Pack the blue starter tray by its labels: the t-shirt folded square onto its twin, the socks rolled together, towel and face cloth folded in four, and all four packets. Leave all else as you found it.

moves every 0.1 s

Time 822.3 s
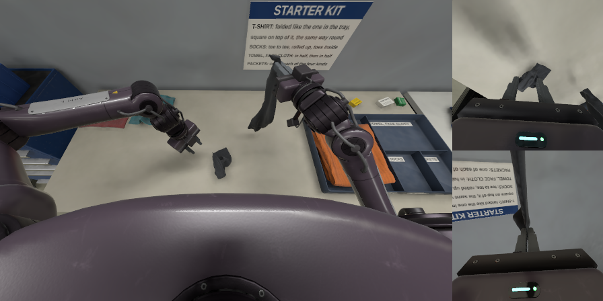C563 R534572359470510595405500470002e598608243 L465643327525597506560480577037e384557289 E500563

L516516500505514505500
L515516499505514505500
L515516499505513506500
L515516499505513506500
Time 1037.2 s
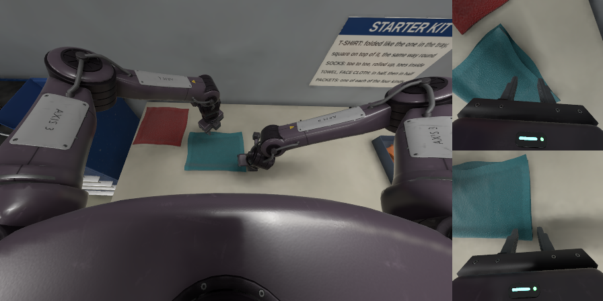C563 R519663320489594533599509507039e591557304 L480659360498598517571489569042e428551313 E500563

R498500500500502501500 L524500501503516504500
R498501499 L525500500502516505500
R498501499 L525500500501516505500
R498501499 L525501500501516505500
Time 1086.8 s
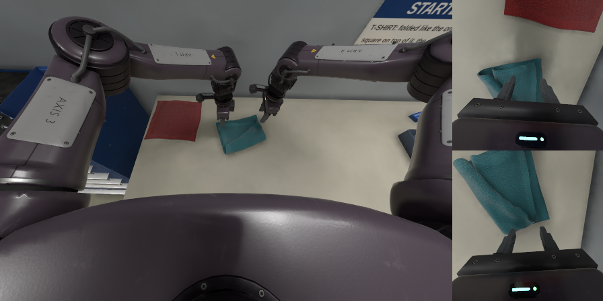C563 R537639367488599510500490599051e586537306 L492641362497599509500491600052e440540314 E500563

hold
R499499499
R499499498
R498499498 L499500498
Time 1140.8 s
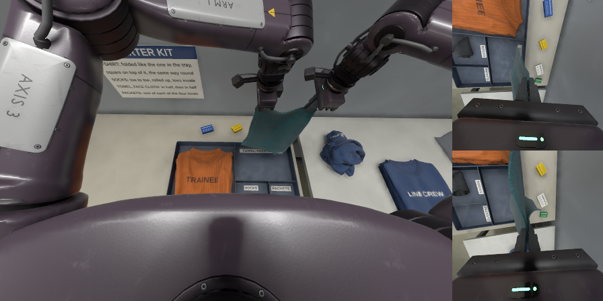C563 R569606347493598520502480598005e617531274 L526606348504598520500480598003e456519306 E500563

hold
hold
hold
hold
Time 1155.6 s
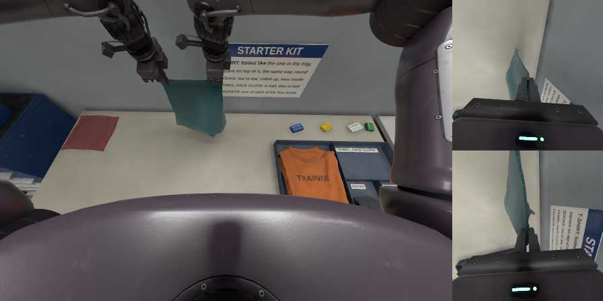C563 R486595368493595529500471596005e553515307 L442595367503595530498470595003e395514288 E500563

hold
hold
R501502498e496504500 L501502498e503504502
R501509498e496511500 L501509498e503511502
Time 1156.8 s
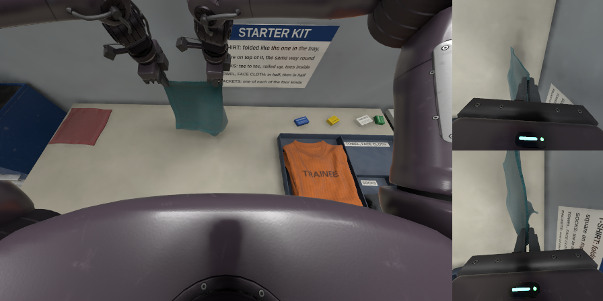C563 R486596368493595529500471596005e552514308 L442596367503595530498470595003e395514288 E500563

R502518498e497521501 L501518499e502520502
R502513499e497519500 L501513499e503518501
R501505499e497512499 L501505498
hold
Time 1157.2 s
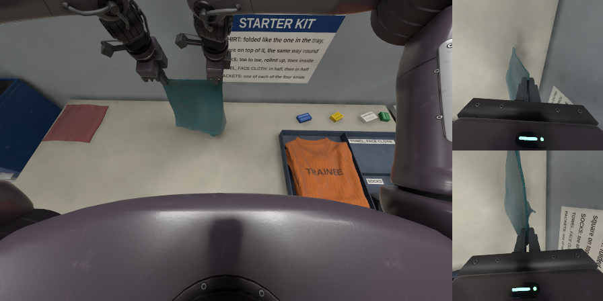C563 R486594368493595529500471596005e552514307 L442594367503595530498470596003e395514288 E500563

L501498498
hold
hold
hold
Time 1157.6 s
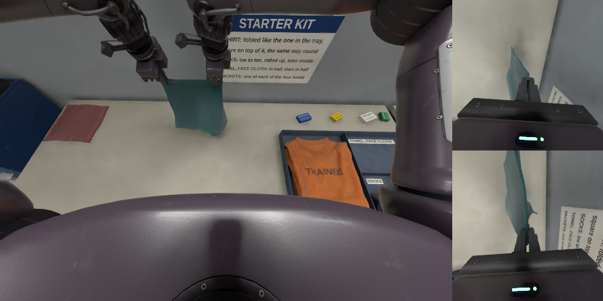C563 R486594368493595529500471596005e552514307 L441594367503595530498470596003e395514288 E500563

hold
R503503494 L503503495
R505507488 L504506489
R507511483 L506511483
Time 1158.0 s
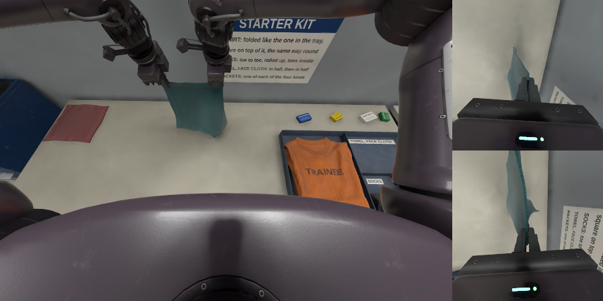C563 R487596365493595529500470596005e554515307 L442596365503595530498470595003e394514287 E500563

R508514480 L508514480
R508516479 L508515479
R508516479 L507516479
R508516479 L508516479e497504500
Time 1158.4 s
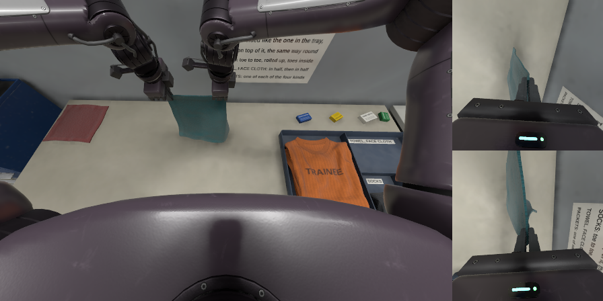C563 R490603358493595529500470596005e560517308 L445603357503595530498470595003e391517287 E500563

R508516479 L508515479e497503500
R509516478 L508515479e498504501
R508516477 L508516478e497505501
R508515478 L508515478
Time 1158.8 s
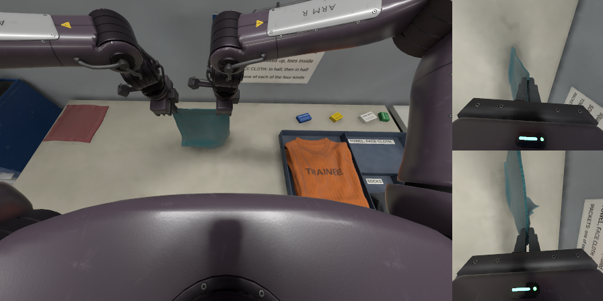C563 R493611348493595529500470596005e564519308 L448611347503595530498470595003e390519286 E500563

R508515478 L508515478
R509515478 L508515478e496511503
R509515478 L508515478e496515504
R508515478 L508515478
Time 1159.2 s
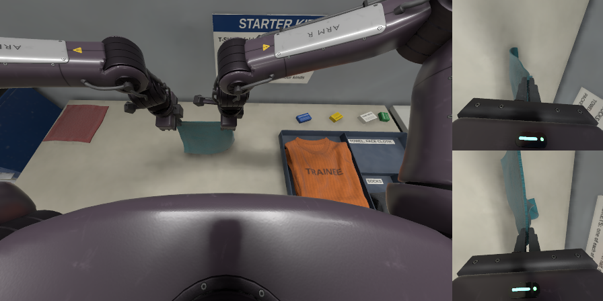C563 R496618338493595529500470596005e568521309 L452618338503595530498470595003e388523287 E500563

R508516479 L507515479
R508516480 L507516479
R508517479 L508516479
R508517480499500500500 L508517480
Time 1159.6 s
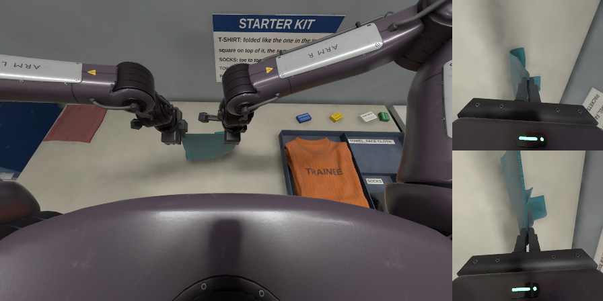C563 R499624331493595529500470596005e569525310 L454624331503595530498470595003e389527289 E500563

R507518480 L507518481499501500500
R507518481499500500500 L507518481
R507518481 L507518480499500500500
R507519481499500500500 L507519481499500500500
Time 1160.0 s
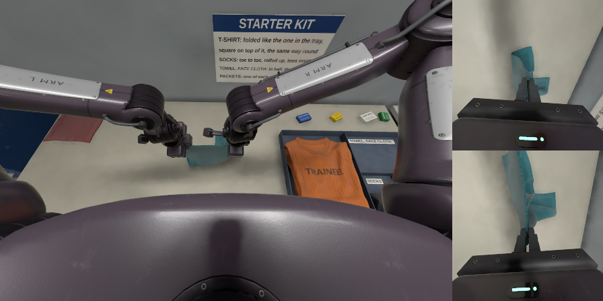C563 R502633323493596528500472596005e570529311 L457633322503596528498472596003e391531293 E500563

R507520481 L506519482499500500500
R507520481499500500500e497510503 L506520482499500500500e504520508
R506519482498500500500 L506520481
R506520482 L506520481499500500500
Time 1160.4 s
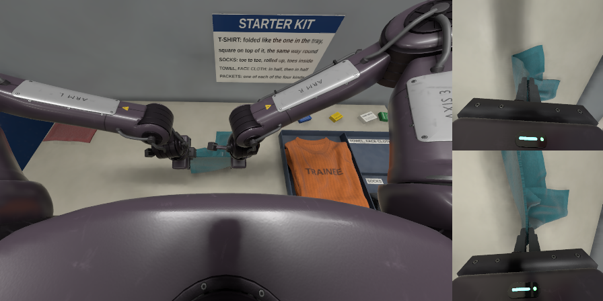C563 R505643315493596526500474597005e569534312 L460643314503596527498473596003e393538297 E500563

R507520482 L506519482
R507520481499500500500 L507519482499500500500
R507520481 L507519482498500500500
R506519482498500500500 L506520482e506522504
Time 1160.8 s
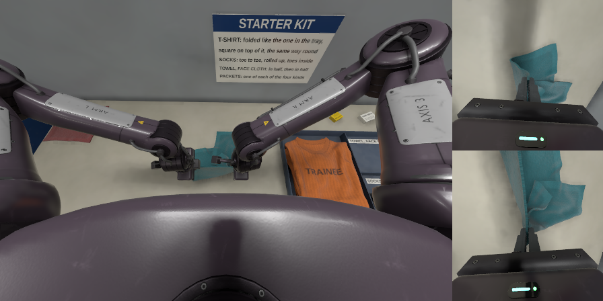C563 R507652307493597524499476597005e568541314 L463652307503597525498475597003e397545301 E500563

R506519482 L506520482499501500500e502526502
R506520482498500499500 L505520481498501500500
R505520481 L505519482498500500500
R506520482498500500500 L506519482
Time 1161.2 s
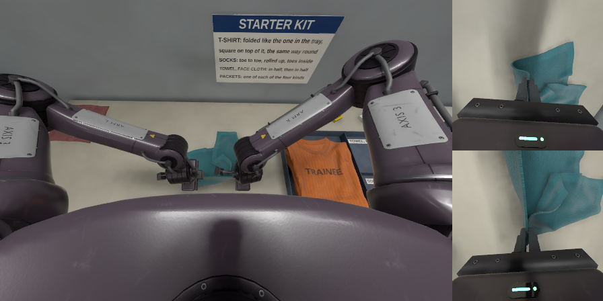C563 R509660300494597522499478598005e566548314 L465660300504597522499478597003e399555302 E500563

R506519483e505521498 L506519482499500500500
R505515486e508522497 L505516485498500500500
R504510489499500500500e508517497 L504511489e500513498
R502505494
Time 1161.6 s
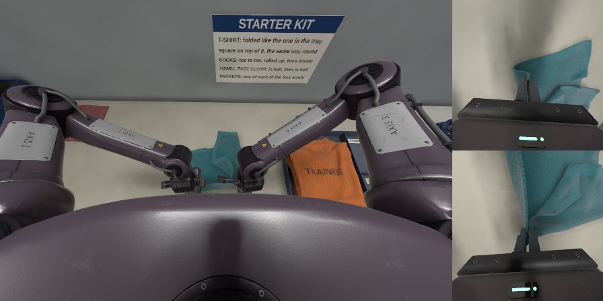C563 R511667294494598520499480598005e568556313 L467667294504598521498480598003e402562302 E500563

L500501498
R500500499
hold
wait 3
R501499500
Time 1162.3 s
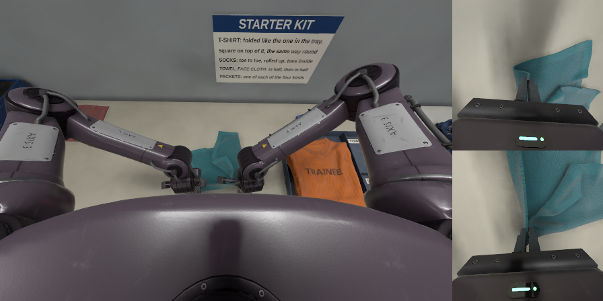C563 R511668294494598520499480598005e569557313 L467667294504598521498479598003e402563302 E500563

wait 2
R500499499
hold
R501500496499500500500 L501500496499500500500
R502502491498500499500 L501501490498500500500
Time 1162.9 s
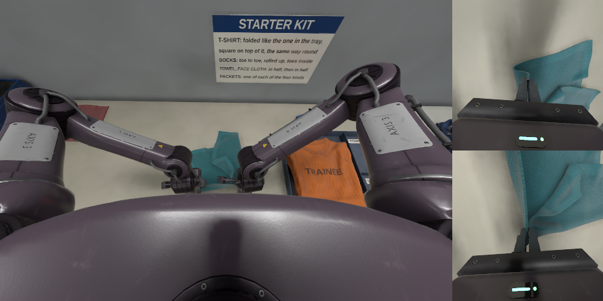C563 R511667294494598519499481598005e569557313 L467668293504598520498480598003e402563302 E500563

R502505484496500499500 L501504482496500501500
R502507477494500498500 L501507475494500502500
R503508473493500497500 L502508472493500502500
R502509472494500497500 L501509471493500502500
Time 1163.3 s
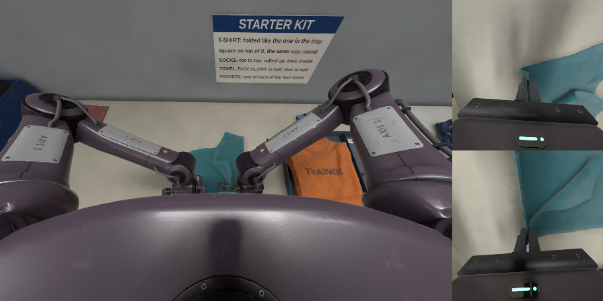C563 R512670287496599513499487599005e567561313 L467670285502599513498487599003e405567303 E500563

R500509474494500497500 L500508474494500502500
R499507480495501498500 L500507480496500502500e508508503
R500504487 L500504487497500501500e506503502
hold
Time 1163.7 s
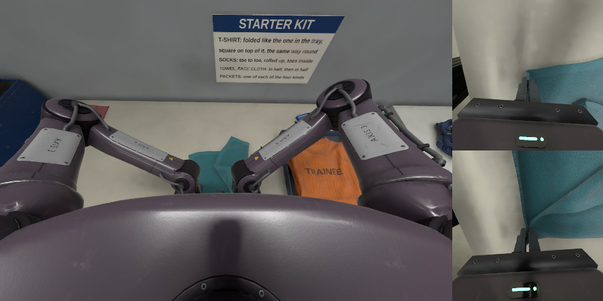C563 R512673277500600505499495600005e563566313 L468673275500600506499494600003e408571303 E500563

L501500498
hold
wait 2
R500499498500500500510 L500499498500500500510
R500498497500500500528 L500498498500500500530
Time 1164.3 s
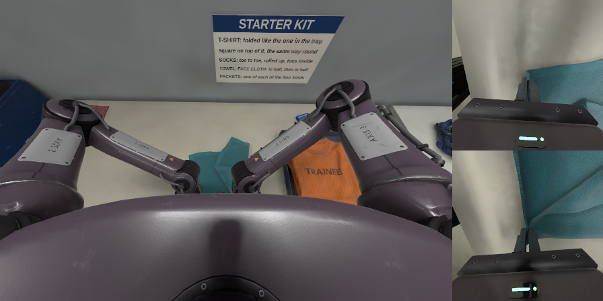C563 R512674276500600505499495600005e563566313 L468673275500600505499495600003e408571303 E500563

R501496498500502500500 L500496498
R502490499500505500540 L500490499500500500540
R504474503500511500500 L498474502500500500540
R508461506500516501520 L495460506500500500540
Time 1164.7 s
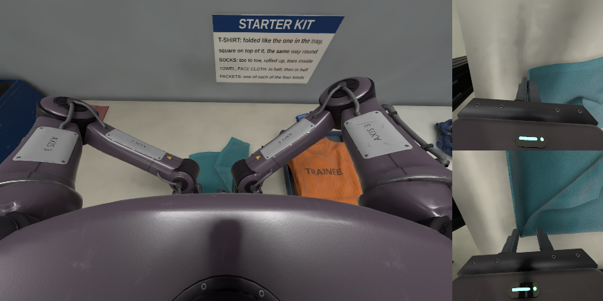C563 R513668277500600505508495600044e565563313 L467668275500600505499495600009e407568304 E500563

R508464508500518501500 L494464507500500500540
R507475509500518501500 L495475508500500501527
R506484510500518500500 L495485509500499501500e493483500
R505489511499518500500 L495491510499498500500
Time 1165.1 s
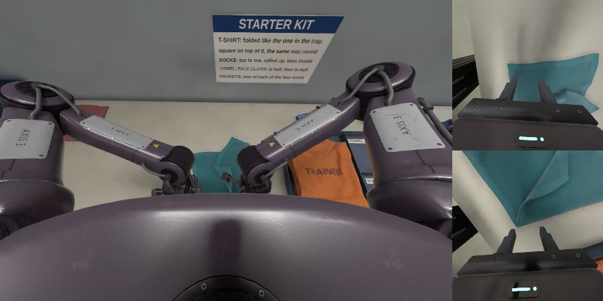C563 R516656281500600505531495595050e573555313 L465656279500600505499495600045e402559304 E500563

R504492512499518501500 L495493511499498500500
R503493513500518501500 L495494511500498500500
R503494514500518500500 L495495511
R503494514500518500500 L496495511500499500500
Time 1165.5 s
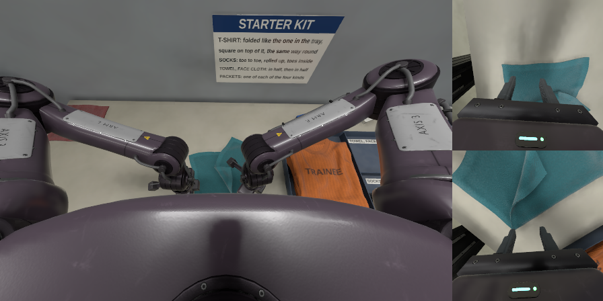C563 R517653286500600504556496583050e579553311 L462654284500600504495496600050e398555301 E500563

R503495514500518501500 L496496513499498500500
R503496515500518501500e510493497 L496496513499498500500
R502496515500518501500e508495497 L496496512500498500500
R502496515500518501500e507497496 L496497512500498500500
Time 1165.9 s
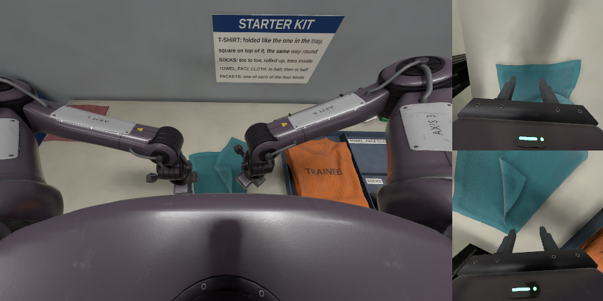C563 R518651294500600504579498561050e583551309 L460652290500600503493497600050e394553298 E500563

R502497515500518500500e506499498 L496498512
R501498516500518500500 L496498512500499500500
R500499515500518501500 L497498512500498500500
R500499515500517501500 L498499511499498500500
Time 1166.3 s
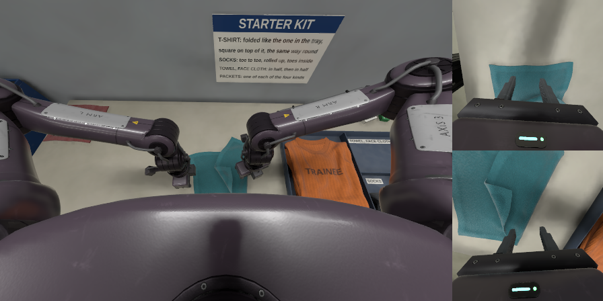C563 R519650300500600503591498540050e585551308 L458651295500600503491497600050e392551297 E500563

R500499515499518501500 L498499511499498500500
R500499514499518501500 L498499511500498500500
R499500514500518500500 L498500510
R498500514500518500500 L498500510500499500500
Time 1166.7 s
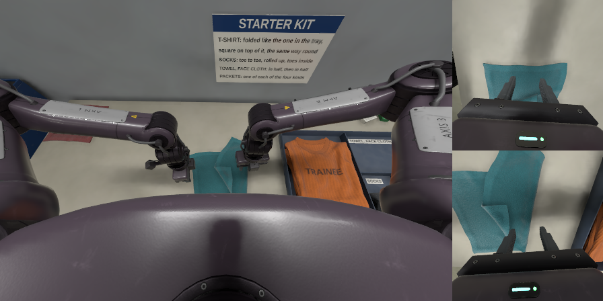C563 R518650308500600502599500510050e586552308 L457651301500600502488498599050e391551296 E500563

R498500515500518500500 L498500510500498500500
R499500515500518500500 L498500510500498500500
R499500515500518500500 L498500509500498500500
R499500514500516500500 L499500509
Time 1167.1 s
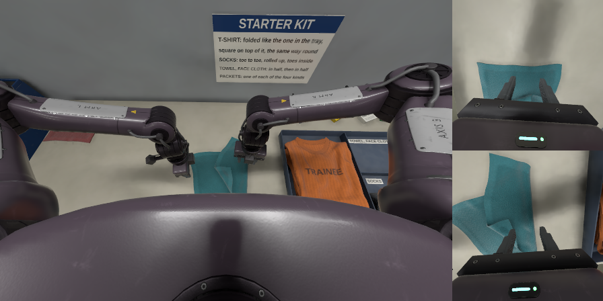C563 R518650315501600502598500483050e585553308 L456651306500600502485498599050e391550295 E500563

R499500508500510500500 L500500505500499500500
L500500501e501497502
hold
hold
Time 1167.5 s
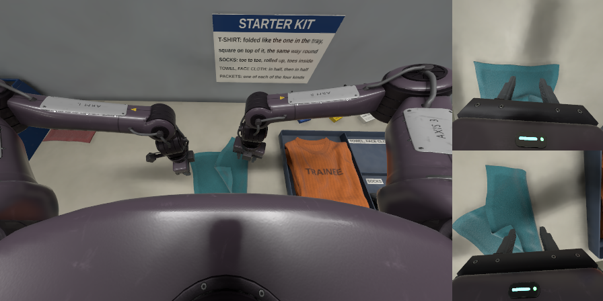C563 R517650317501600501596500474050e584554308 L456651307500600501484499599050e391549296 E500563

hold
hold
R499500506500508501500e498498501 L500500503500499500500
R498501513500515501500 L499501508
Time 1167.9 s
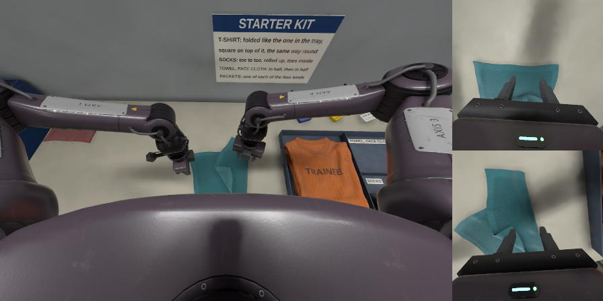C563 R517650319500600501595500469050e584553308 L456651308500600501483499599050e391549296 E500563

R498501515500518500500 L499501510500499500500
R498501515500518500500 L499501509499498500500
R498501515500518500500 L499501509
R498501514499518500500 L499501509500498500500
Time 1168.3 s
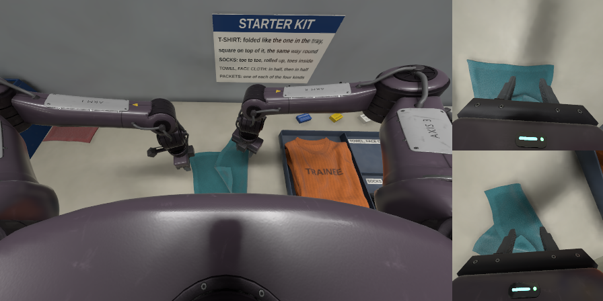C563 R516651326501600501581500442050e582555309 L455652313500600500481500598050e391550296 E500563

R497501514500518501500 L499501508
R498502514500518501500 L500501508500498500500
R498502514500518500500 L500501509
R498501514500518500500 L500502509500498500500
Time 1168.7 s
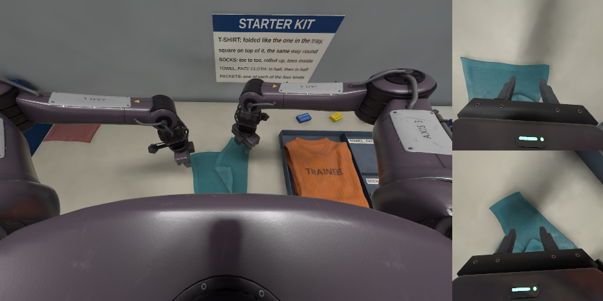C563 R515652332500600500565500424050e580557310 L455653317500600500479500598050e392550297 E500563

R497501513500518500500 L500502508
R497502513499518500500 L500502507499498500500
R497503512499518500500 L500502507
R497504512500518499500 L500503508500499500500
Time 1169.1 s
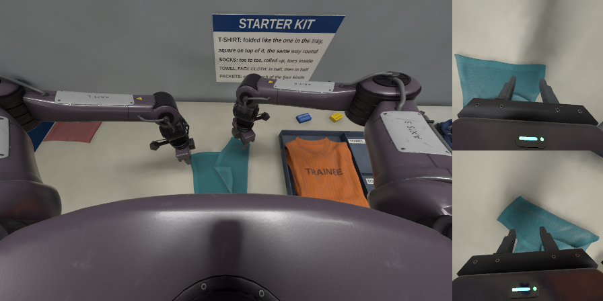C563 R513654339500600498538498408050e576559311 L454654321500600499476501597050e393551298 E500563

R497505513500518499500 L500504508500498500500
R496505513500518500500 L500505507
R496506512500518500500 L500505507499498500500
R496506512500518500500 L500505507
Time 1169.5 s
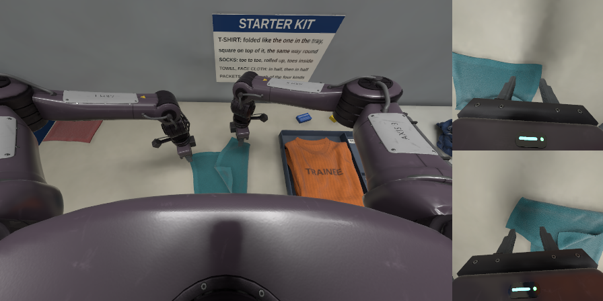C563 R511656345501600498511498401050e571562311 L454657325500600498473502596050e395552299 E500563

R496507512500518499500e483504503 L500506507500498500500
R495507512500518499500 L500506506500498500500
R495506512500518500500 L500506507499498500500
R496507511499518500500 L501507507
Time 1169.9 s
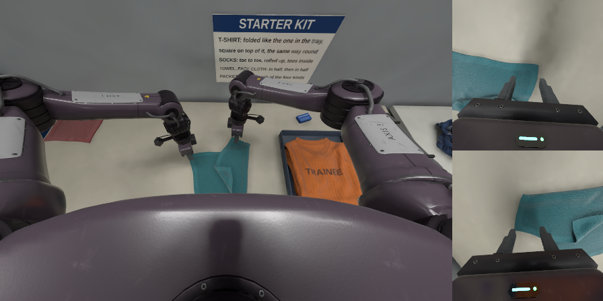C563 R509660351501600497483497401050e565565312 L454660328500600497471503596050e397554300 E500563

R496508511499518500500 L501507506500499500500
R495508510500517500500 L501506506500498500500
R496506508500514500500 L500505505
R498504505500510500500 L501503503e506500504
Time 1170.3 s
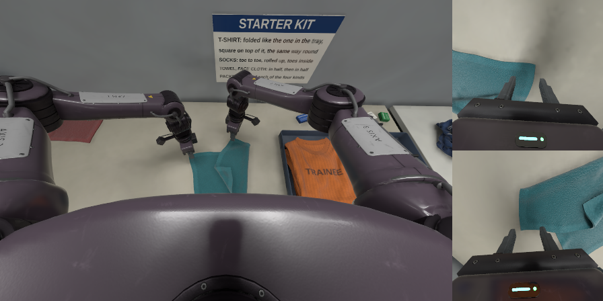C563 R507663355500600495461496408050e559568312 L454663331501600497469503595050e399555301 E500563

R499502502
hold
R501499498500500500500 L501499499
hold
R501499499 L500500499
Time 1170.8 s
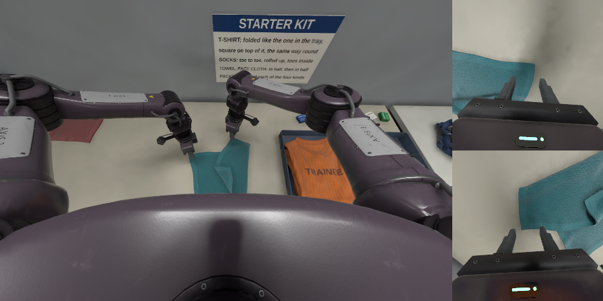C563 R506664356500600495459496409050e557568312 L454663331501600497469503595050e399555302 E500563

R501503500 L501504499
R501508500 L501509499
R502515500 L500514499
R502519500 L500519499
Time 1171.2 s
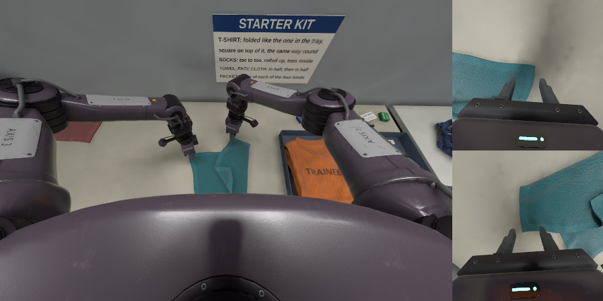C563 R507669357500600495459496409050e555570312 L454668331501600497469503595050e400557302 E500563

R502520500 L500521500
R501519501501500500500 L500520500
R502516500 L501515500
R502511499 L500510499
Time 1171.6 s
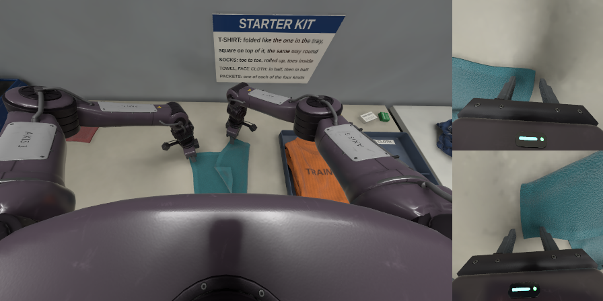C563 R507677357500600496459496409050e552574310 L454676332500600497469503595050e403562302 E500563

L501505499500500500500
R501500498
hold
R501499499
hold
